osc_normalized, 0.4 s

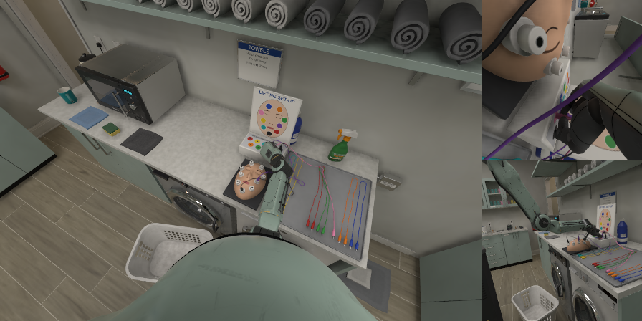R 810 -100 88, 71 -42 -57, 54 84 5, 0, tips 20 48 128, 24 72 130, 8 54 76, -13 52 68. Base. Camera 102 9 912, 60 7 -79, 11 -99 0

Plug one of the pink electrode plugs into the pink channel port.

[0.009, -0.003, 0.050, 0.000, 0.000, 0.000, 0.99, 0.000, 0.000, 0.000, 0.000, 0.000, 0.000, 0.000, 0.000, 0.000, 0.000, 0.000, 0.000, 0.000, 0.000, 0.000]
